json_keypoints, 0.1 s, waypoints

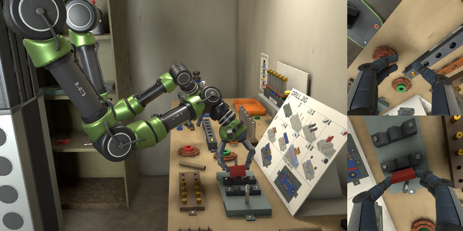R 587 -40 64, 5 -25 -97, -97 22 -10, 49, tips 0 -34 145, 12 26 147, -12 39 147. L 483 299 101, 0 0 -100, 77 64 -1, 29, tips 0 24 146, 12 -23 146, -12 -22 146. Base. Camera 372 -987 531, 2 96 -29, 100 -3 -4
{"right": {"points": [580.9, -10.4, 180.1, 620.4, -47.5, 67.5, 553.0, -32.5, 60.3], "thumb": [0.0, -33.9, 145.4], "index": [11.5, 26.5, 147.1], "middle": [-11.5, 38.8, 146.8]}, "left": {"points": [483.5, 300.0, 221.2, 502.1, 315.3, 101.0, 464.2, 283.6, 101.3], "thumb": [0.0, 23.8, 145.6], "index": [11.5, -22.8, 146.4], "middle": [-11.5, -22.5, 146.3]}, "base": [0.0, 0.0, 0.000]}

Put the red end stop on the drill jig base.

{"right": {"points": [579.2, -15.5, 178.1, 610.6, -45.6, 63.0, 557.7, -33.5, 58.3], "thumb": [0.0, -20.6, 142.6], "index": [11.5, 7.6, 141.2], "middle": [-11.5, 39.5, 146.8]}, "left": {"points": [483.2, 299.3, 221.7, 502.5, 314.9, 101.7, 464.2, 283.2, 101.7], "thumb": [0.0, 23.7, 145.7], "index": [11.5, -22.8, 146.2], "middle": [-11.5, -22.5, 146.1]}, "base": [-0.1, 0.1, 0.000]}
